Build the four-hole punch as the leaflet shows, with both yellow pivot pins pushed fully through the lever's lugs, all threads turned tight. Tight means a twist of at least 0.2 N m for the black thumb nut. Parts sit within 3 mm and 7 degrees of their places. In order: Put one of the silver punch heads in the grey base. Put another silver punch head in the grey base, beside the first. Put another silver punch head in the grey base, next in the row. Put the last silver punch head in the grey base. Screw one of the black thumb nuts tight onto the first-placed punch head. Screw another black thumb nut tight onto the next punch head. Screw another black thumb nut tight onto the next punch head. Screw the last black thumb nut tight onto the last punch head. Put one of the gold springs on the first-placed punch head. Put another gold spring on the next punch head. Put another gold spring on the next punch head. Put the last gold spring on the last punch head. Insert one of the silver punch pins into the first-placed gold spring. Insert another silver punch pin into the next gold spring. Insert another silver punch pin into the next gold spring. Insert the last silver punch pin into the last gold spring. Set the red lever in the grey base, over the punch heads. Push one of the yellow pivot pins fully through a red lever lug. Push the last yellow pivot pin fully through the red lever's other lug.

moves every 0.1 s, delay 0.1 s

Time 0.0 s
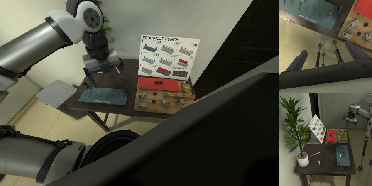C553 R467574323500600500588500547110e407542260

hold
R500498500
R500493500e500493500
R500486500e500486500
R500479500e500479500
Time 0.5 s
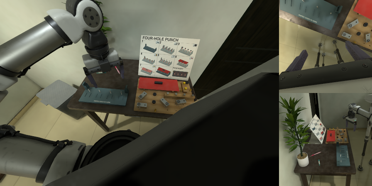C553 R467571323500600500588500547110e408540260

R500475500e501477500
R500474500e501477501
R500477500e500478500
R500478500e500478500
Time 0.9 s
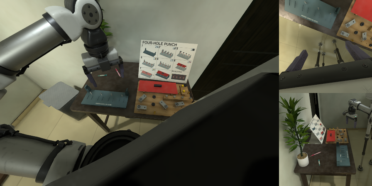C553 R471573327500600501588500548110e412543263

R500479500e500478500
R500478500e500478500
R500478500e500478500
R500479500e500479500
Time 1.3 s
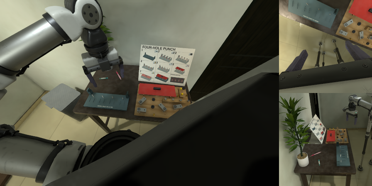C553 R467573320500600500588500548110e408542256

R500480500e500480500
R500480500e500480500
R500480500e500480500
R500480500e500480500
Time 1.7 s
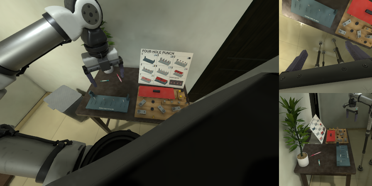C552 R463567323500600500587500549110e405537258

R500483500e499481500
R500487500e499483500
Re499490500
hold
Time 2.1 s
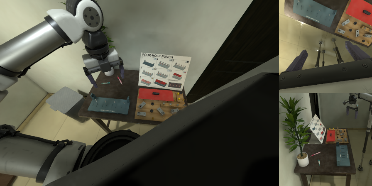C553 R467573323500600500588500548110e408541259

R500500500
hold
hold
R504506500500497500496
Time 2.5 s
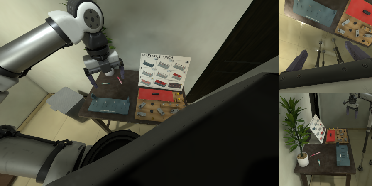C553 R467574323500600500588500548110e408542259

R509515501500493500486
R517529502500488500500
R523540502500483500481
R528547502500480500500
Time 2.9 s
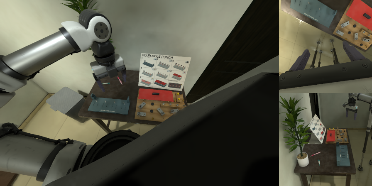C553 R473585324500600500579500561086e409542262

R529549502500478500489e504501522
R529549502500478500500e505504527
R529550502500478500489e505511533
R530550503500478499500e508512536
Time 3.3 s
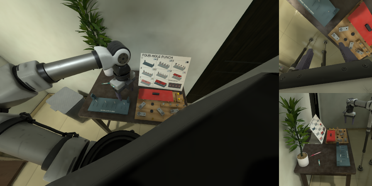C553 R486608325499600500553501585064e411543273

R530550503500478499490e511510538
R528550502501479500500e514509538
R527550502501480500493
R525552502500482500500
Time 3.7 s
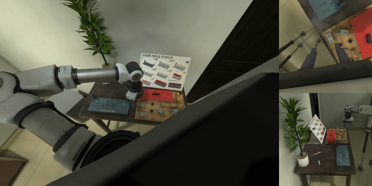C553 R496626326499600500530500595047e416547289

R521553502500484499496
R516553501501488499500
R512550501501491500500
R507539500500495500500
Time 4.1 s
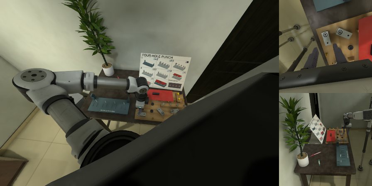C553 R503647326500600500512500599043e422558302

R504526500
R501512500
hold
hold
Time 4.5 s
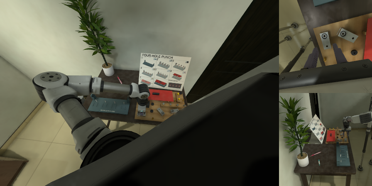C553 R504655326500600500510500599043e423562305

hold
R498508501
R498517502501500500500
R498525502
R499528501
